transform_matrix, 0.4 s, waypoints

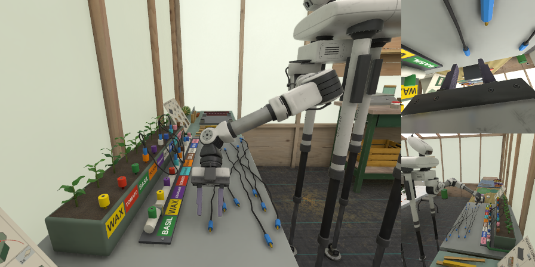R 652 510 49, 1 69 -73, -100 2 0, 46. Base. Camera 630 975 413, 9 -96 -28, -100 -8 -2
matrix: -0.011 -1.000 0.012 0.652 -0.725 0.016 0.689 0.510 -0.689 -0.002 -0.725 0.049; gripper: 0.046
base: 0.000 0.000 0.000

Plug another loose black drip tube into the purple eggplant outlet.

matrix: -0.019 -0.999 0.028 0.652 -0.706 0.034 0.708 0.510 -0.708 -0.006 -0.706 0.039
